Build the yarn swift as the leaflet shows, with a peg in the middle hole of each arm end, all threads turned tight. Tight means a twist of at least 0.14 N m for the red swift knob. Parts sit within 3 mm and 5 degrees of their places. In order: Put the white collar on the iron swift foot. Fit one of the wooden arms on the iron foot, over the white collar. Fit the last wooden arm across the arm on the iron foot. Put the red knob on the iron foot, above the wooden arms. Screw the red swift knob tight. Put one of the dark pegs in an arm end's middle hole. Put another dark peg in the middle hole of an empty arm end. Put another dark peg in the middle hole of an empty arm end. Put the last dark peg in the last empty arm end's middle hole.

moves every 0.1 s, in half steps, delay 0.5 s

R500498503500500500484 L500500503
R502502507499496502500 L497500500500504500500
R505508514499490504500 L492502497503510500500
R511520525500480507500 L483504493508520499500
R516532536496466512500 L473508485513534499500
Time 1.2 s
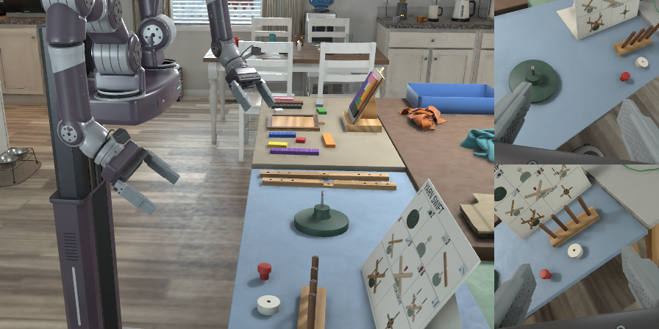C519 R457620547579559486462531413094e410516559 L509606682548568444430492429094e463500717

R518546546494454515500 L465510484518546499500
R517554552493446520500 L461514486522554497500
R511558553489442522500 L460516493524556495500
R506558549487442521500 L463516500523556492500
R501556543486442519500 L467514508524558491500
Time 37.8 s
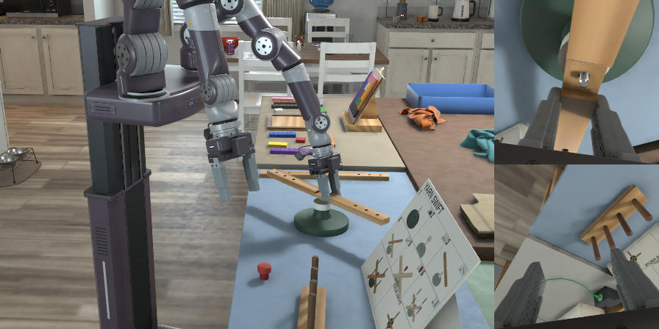C519 R496623554520595477575500566072e463506591 L563673664519595476577500564035e515561693

L499506502
L497504500
hold
hold
hold
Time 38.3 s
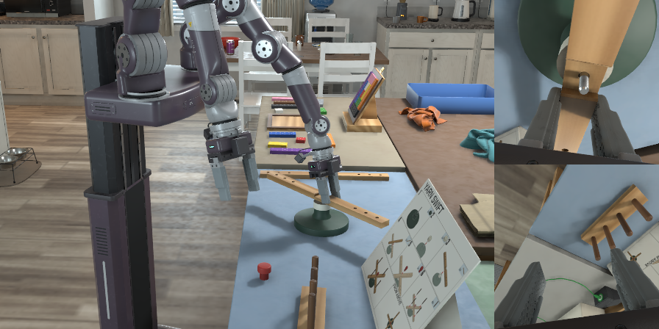C519 R496623554520595477575500566072e463506591 L563676664519595476577500564035e516563693

L496504502500500500519
hold
L499500502
hold
L499488502
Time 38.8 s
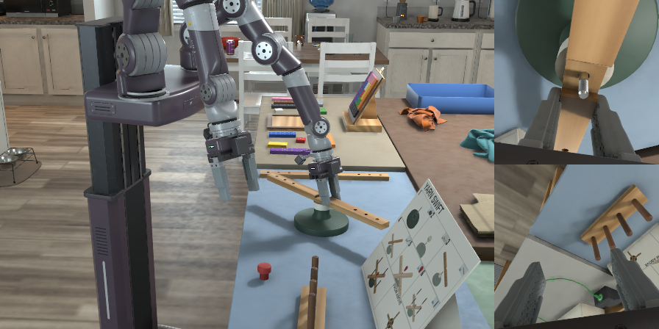C519 R496623554520595477575500566072e463506591 L563676664520595476577500564035e516564693

L499474502
L495452511500498500500
L493432527500496500500
L485432554500490500506
Re499500502 L478452583500484500500e484442543
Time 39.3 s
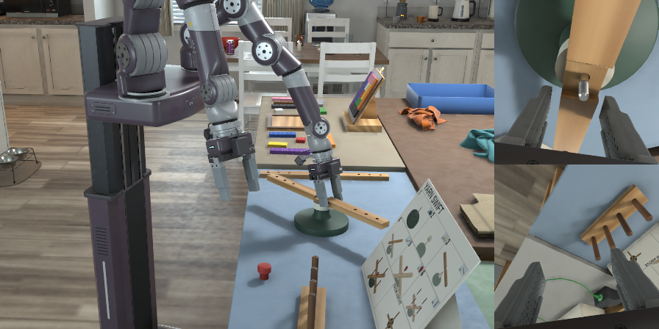C519 R496623554520595477575500566072e463506591 L563677664520595476577500564054e516563693

L472480606500480500500
L473502614500476500500
L474518617502474501500
L478524615502472501500
L485528615500470500500
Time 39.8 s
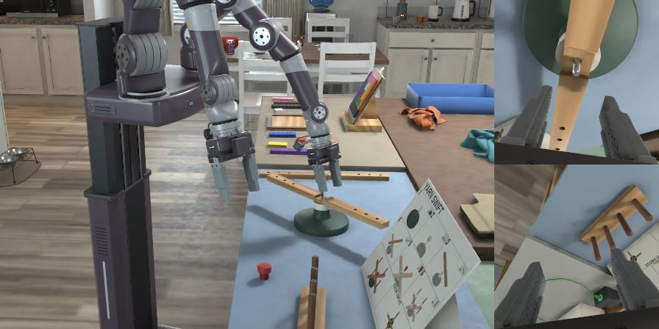C519 R496623554520595477575500566072e463506591 L561663672521595477574500567054e511549699

L494528617500468500500
L501528617501468498500e516520559
L508526618503468500500e524520562
L512528618503470500500e529520566
Re502500497 L519526616501470498500
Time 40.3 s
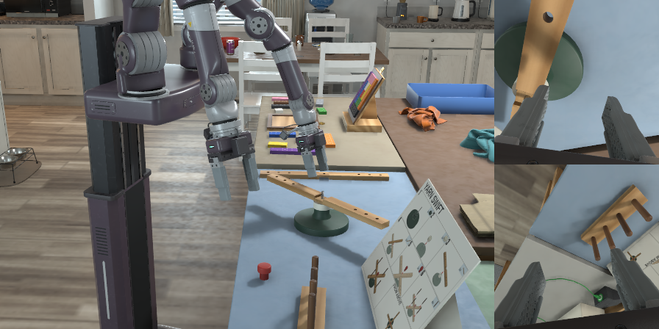C519 R496623554520595477575500566072e463506591 L556665700525595482557500582060e510549714

L523526614501472498500
L527524612503474500500
L530526611502476501500
L533526614500478500500
L532524605501482498500
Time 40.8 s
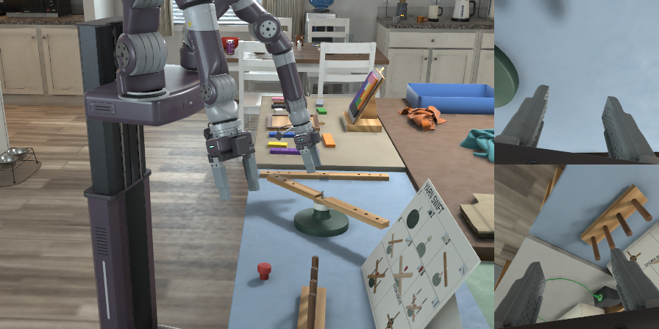C519 R496623554520595476575500566072e463506592 L558672729530595489534500594060e515554730

L532522595503484500500
L528516577503488500500
L520512557501492498500
L511506533501496498500
hold
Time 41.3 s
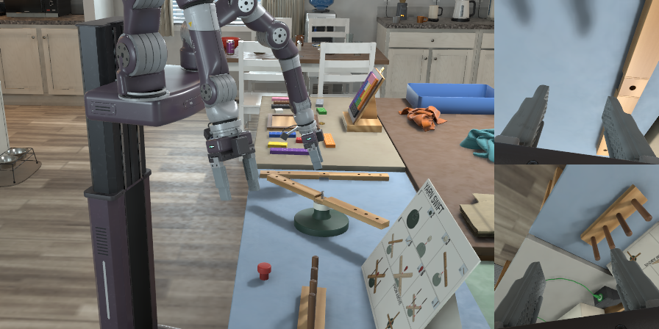C519 R496623554520595477575500566072e463506591 L566679757531595495514501599060e522562748

L499498504
hold
hold
L508508496
L518518496
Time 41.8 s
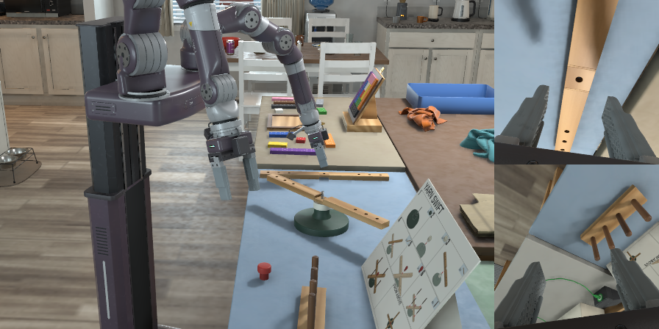C519 R496623554520595476575500566072e463506591 L571683772532595497506501600060e525567756

L526532495
L535540496
L535540496
L531534498
L521524498501498498500
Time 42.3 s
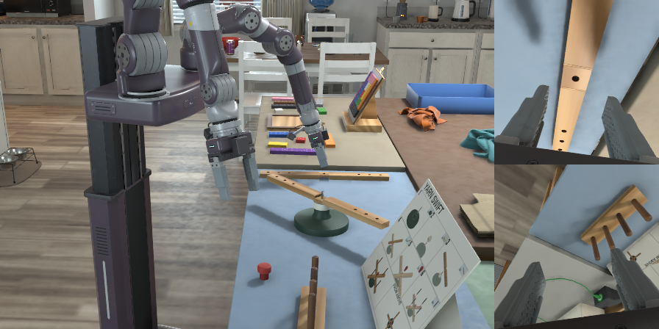C519 R496623554520595476575500566072e463506591 L572684772532595498506500600060e526570755

L513516499
hold
hold
hold
L500498500500500500460
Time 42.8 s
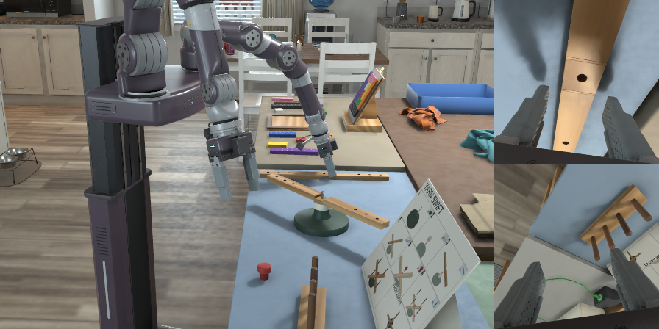C519 R496623554520595476575500566072e463506591 L581694771531595498506500600060e528583752

L500498500500500500460
L498498499500500500460
L497496500500500500466
hold
hold
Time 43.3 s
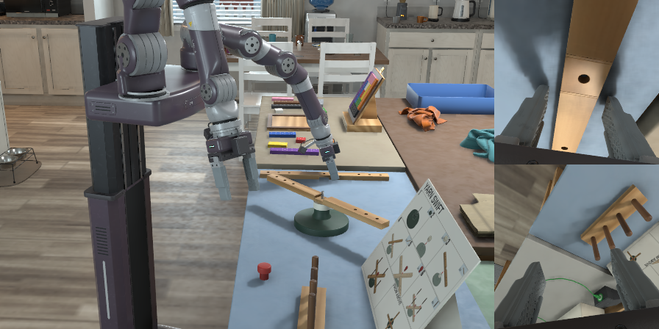C519 R496623554520595476575500566072e463506591 L582696771532595498505500600060e528585752

L498496499
hold
hold
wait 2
L497496498
L495496496
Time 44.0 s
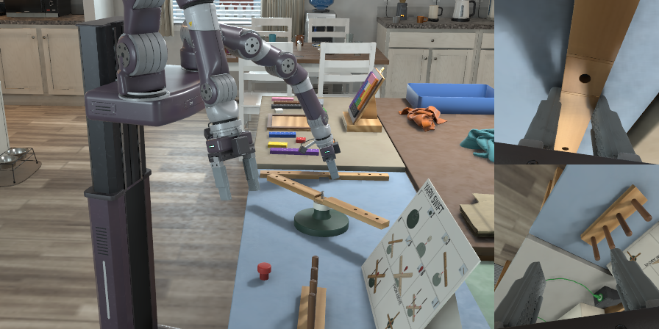C519 R496623554520595476575500566072e463506591 L582696771532595498505500600035e528586752

hold
hold
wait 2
L496486499502500504500
L494474501504500508500
L496460502507502510500
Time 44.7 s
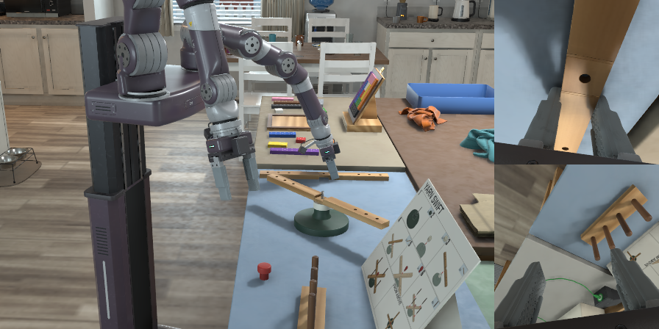C519 R496623554520595476575500566072e463506591 L582696771532595498505500600035e528585752

L494448501506502512500
L493442500508500513500
L496444499509500512500
L496456499508502509500
L496466499508500506500
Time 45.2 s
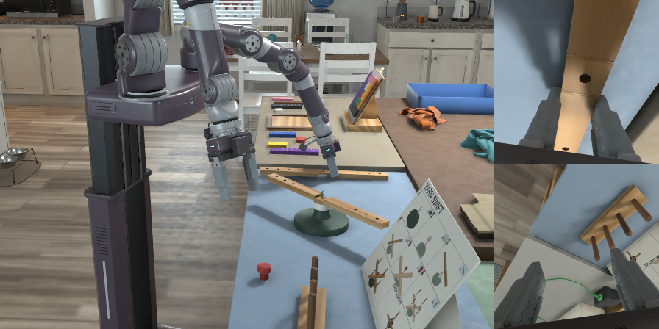C519 R496623554520595476575500566072e463506591 L582692771527596501506498600035e530580751

L493476485505496504500
L494480468502492501500
L489480445498484499500
L484474424497480498500
L481470407497476498500
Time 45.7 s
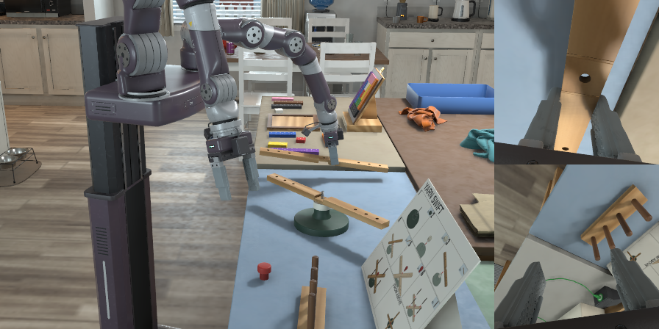C519 R496623554520595476575500566072e463506591 L581680772519598508507491599035e534566750

L481466397497474498500
L481466394496474495500
L476464393496476495500
L474466394498476496500e468472419
L475466395498478496500e468474422
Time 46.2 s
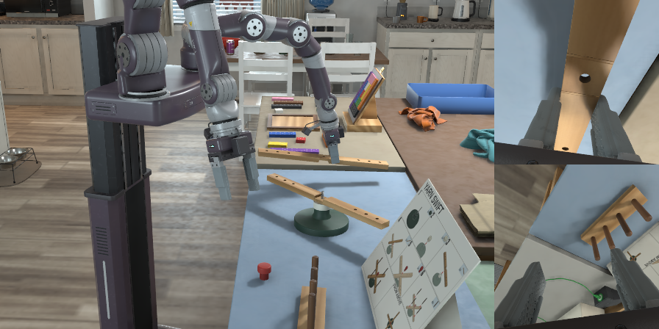C519 R496623554520595476575500566072e463506591 L578675757519598510491491599035e538556741

Re500502500 L478468397496478495500e466478425
Re502500497 L478468397496478495500e464480427
Re504500495 L480468396498480496500e466480428
Re504500495 L480468396499480494500e468484429
L480472396499480494500
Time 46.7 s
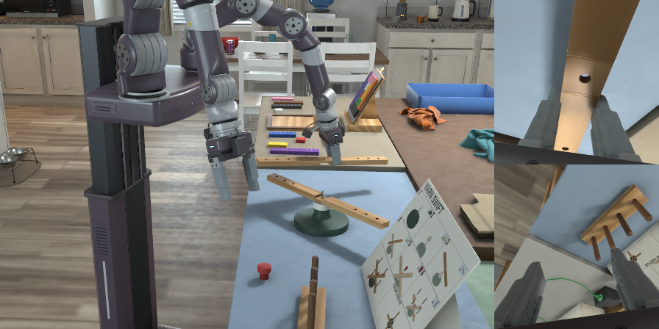C519 R496623554520595476575500566072e462506592 L574667730521597513469494595035e531548720

L480476396496480495500
L481484397496480495500
L481494397499480494500
L484518414500484497500
L487536433500488497500
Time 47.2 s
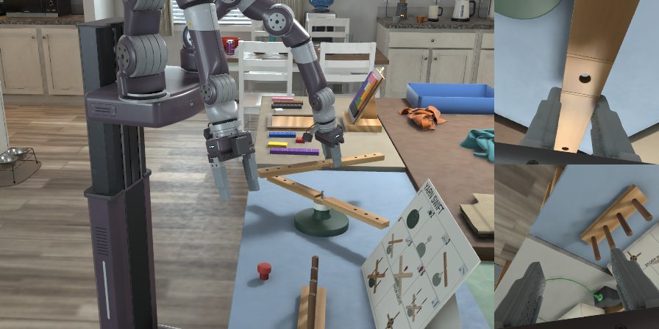C519 R496623554520595476575500566072e463506591 L569659703523596517450497587035e521544701

L492540464
L497532488
L497516500
L498504503497500500500
hold
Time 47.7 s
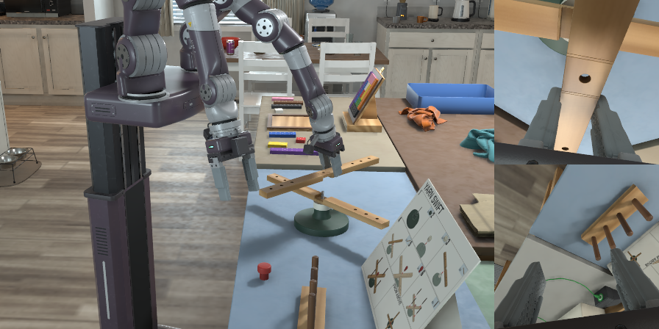C519 R496623553520595477575500566072e463506591 L565661680524595521436499577035e516549686

hold
hold
hold
L500498503
hold
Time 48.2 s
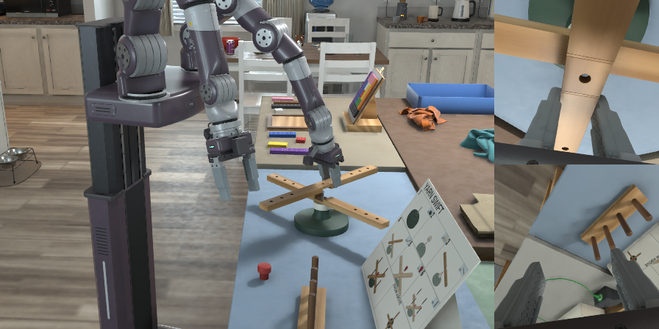C519 R496623554520595477575500566072e463506591 L565666678524595520436500577035e516553685

hold
L499498502
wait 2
L498510503
L498520503
L498518503
L499510502
L496506502
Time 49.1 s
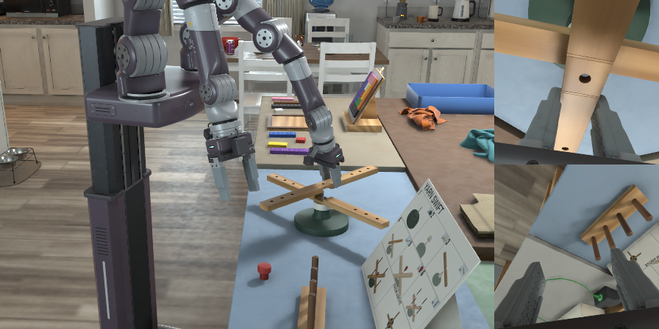C519 R496623554520595477575500566072e463506591 L565666678524595521436500577035e517554685

L496508502
L499510502
L499512502
L499510502
L497512500
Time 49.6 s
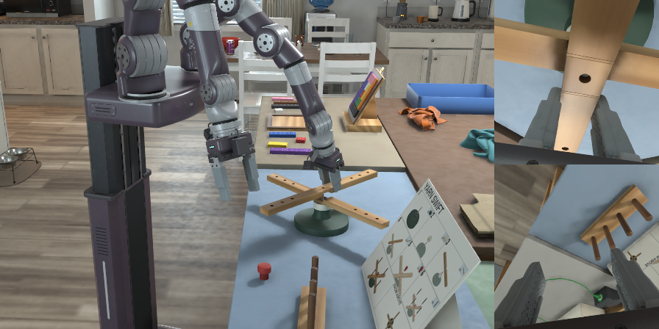C519 R496623554520595477575500566072e463506591 L565670679524595521436500577035e517557685

L499512502
L499510502
hold
hold
hold
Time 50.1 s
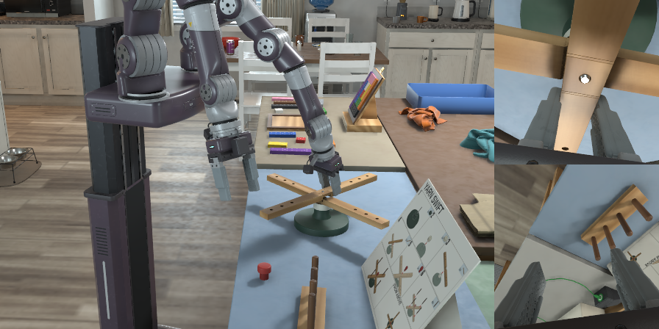C519 R496623554520595477575500566072e463506591 L565673679524595521436500577035e517561685

hold
L497502500
L497504500
L499504502
L499502502
hold
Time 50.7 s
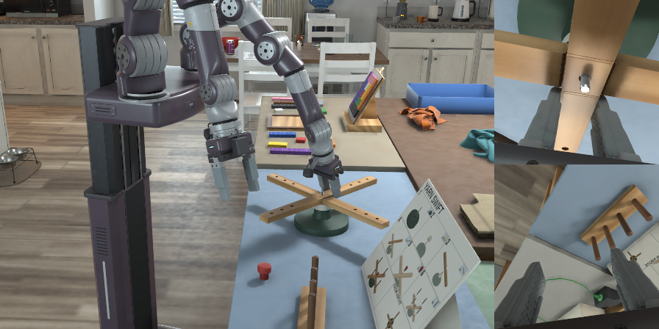C519 R496623554520595477575500566072e463506591 L565675679524595520436500577035e518562685

hold
L499504502498500499520
hold
hold
hold
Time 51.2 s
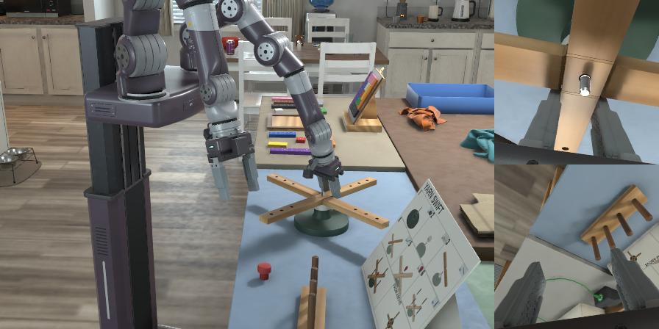C519 R496623554520595477575500566072e463506591 L565676679524595521436500577035e518563685

R498500503500500500488 L499494502
R500510510502498501500 L498480503
R505526521503494502500 L498464506500502500500
R508548536504490505500 L505442521499508502500
R510564547507486508500 L509428539499516504500
R513578557508484509500 L515422561497526508500
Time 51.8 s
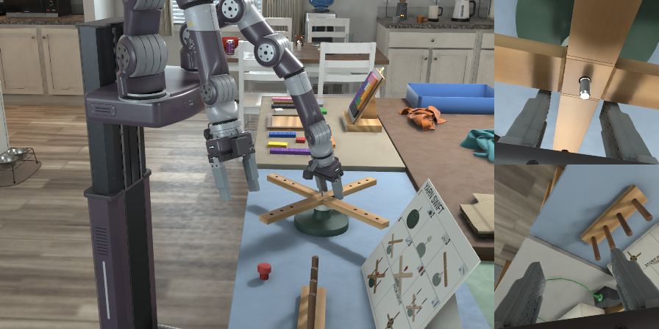C519 R496623554520595477575500566072e463506591 L565677679524595520436500577055e518563685

R517584562508484509500 L516426576496534509500
R517588565507482510500 L520428584496538509500
R516590566507480510500 L522430588497540510500
R516588566507480510500 L520432591497540510500
R516588566507480510500 L517434592499538512500
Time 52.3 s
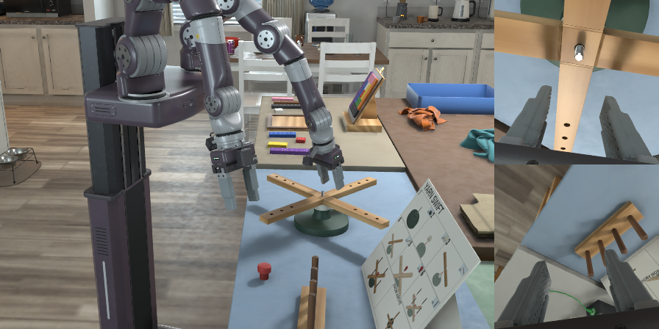C519 R498635561518597483569500572060e470515590 L567664684525595517443500582055e518548691

R515588563506480512500 L506434594500534507500
R514586562506478512500 L489434589500528503500
R513578557505480511500e524582538 L466434584502514497500e474432553
R511568550504484508500e517572537 L447436575503502490500e458432546
R507550538502488507500e518554526 L437442565502492487500e448438537
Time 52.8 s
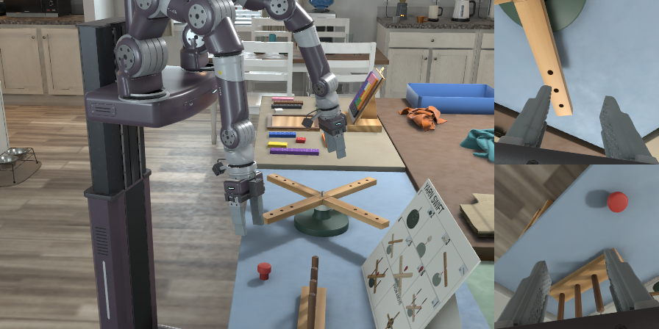C519 R502658577510599493556500583060e483535591 L572646705520598505474500597055e527527708

R502534524502490504500 L437454553502486487500e445450527
R503516510 L452466539503488490500e461466516
Re503506502 L467480528503492492500e481476513
L483490517
L491496508
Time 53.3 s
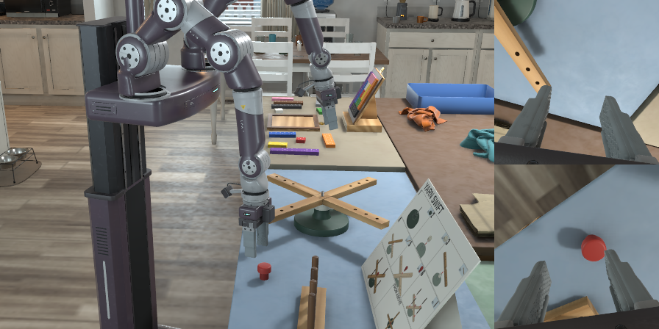C519 R505679591501600499542501591060e491554599 L565629726524597502488500599055e519510721

hold
hold
hold
R497498500
hold
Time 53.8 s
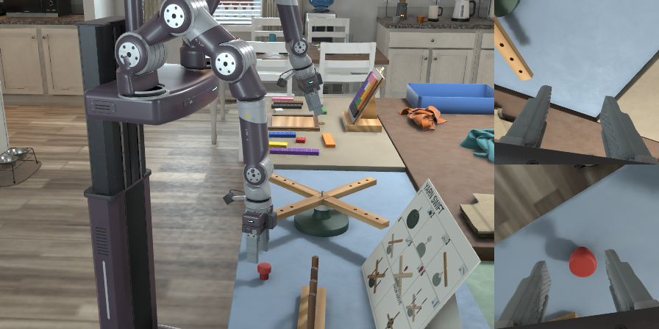C519 R506682593500600499539501592060e492556599 L557623733530595506481500598055e513504724

R496498502
hold
hold
hold
R504512501
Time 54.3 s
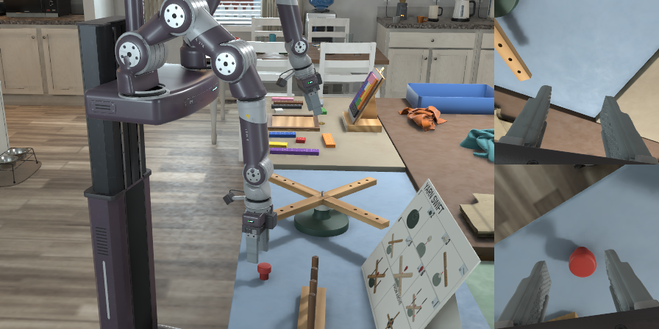C519 R506682593500600499539501592060e492556599 L557623733530595506480500598055e513504724

R510528503500498500500
R514544501
R515550496
R511542495
R505528496
R502512497
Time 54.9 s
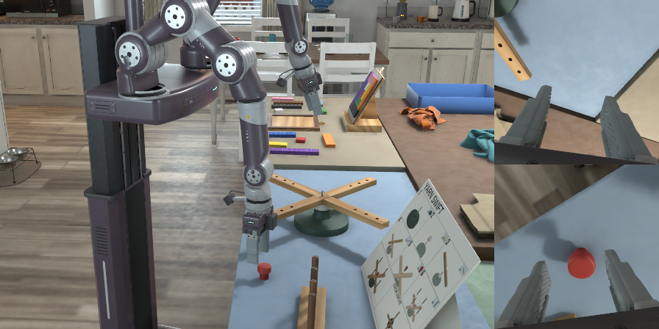C519 R507685594499600499538501592060e492559600 L557623733530595506480500598055e513504724

hold
R500498500
R499498502500500500460
R499498502500500500460
R497498500500500500460
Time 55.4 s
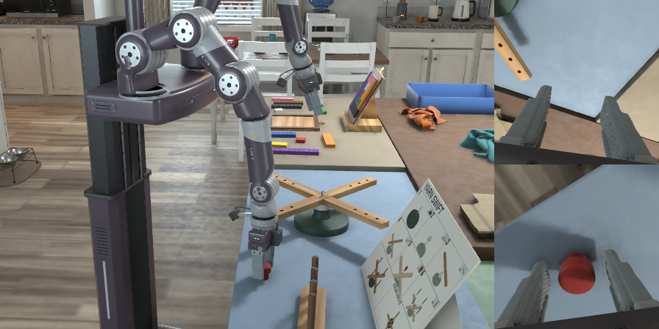C519 R509695593499600499538501593060e493569600 L557623733530595506480500598055e513504724

R497498500500500500490
R498498499500500500490
R498498499500500500490
hold
hold
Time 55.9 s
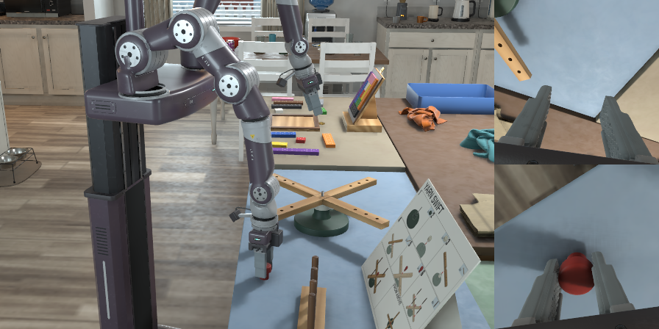C519 R510694593499600499538501593034e493569600 L557623733530595506480500598055e513504724

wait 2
R500482503500498497500
R502464507500494497500
R514450528500478500500
R527448552500462503500
R539450568500448503500
R543456576500442500500
R542462581500442500500
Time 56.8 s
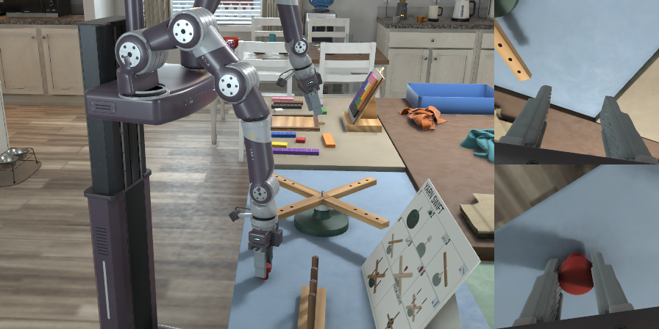C519 R510692593501600499537501593033e493565600 L557623733530595506480500598055e513504724

R544466582502442501500
R546468583502440501500
R547468582502440501500
R549468585500440500500
R548470587500442500500
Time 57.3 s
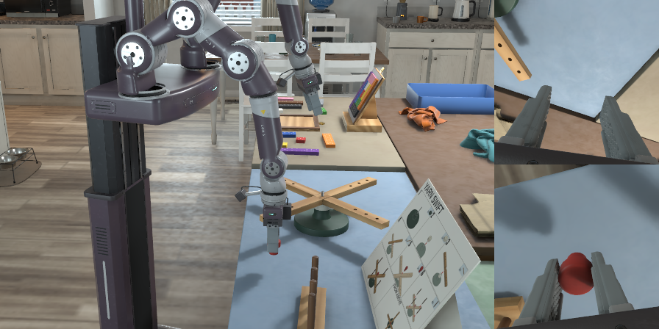C519 R518680608500600498499502600033e498555614 L557623733530595506480500598055e513504724

R550470591503440500500
R551468592503442500500
R553468593502442501500
R553468593500442500500
R553470593500442500500
